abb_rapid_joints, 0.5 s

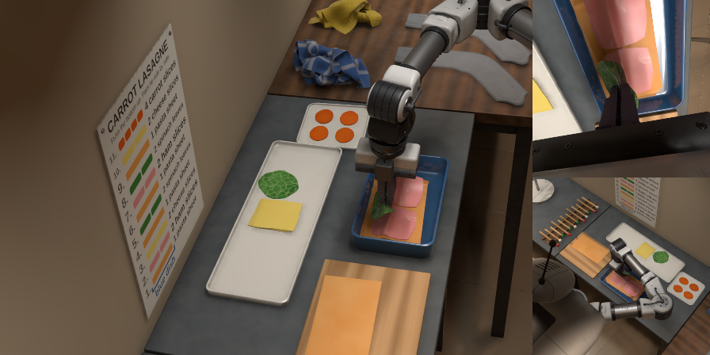R joints 51 91 -92 127 -91 88 -14, 620 79 887, 2 -2 -100, -100 0 -2, 3. Torso joints 638. Base. Camera 403 1284 1980, 27 -72 -64, -96 -28 -9
MoveAbsJ [51.0,91.5,-92.1,126.9,-91.4,88.1,-14.2], vmax, fine, tool0;
g_MoveTo 3.0;
Set_torso [638.4];
Set_base [0.0,0.0,0.0];

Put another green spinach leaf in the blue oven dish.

MoveAbsJ [51.6,90.6,-94.2,129.3,-93.5,87.1,-12.4], vmax, fine, tool0;
g_MoveTo 5.8;
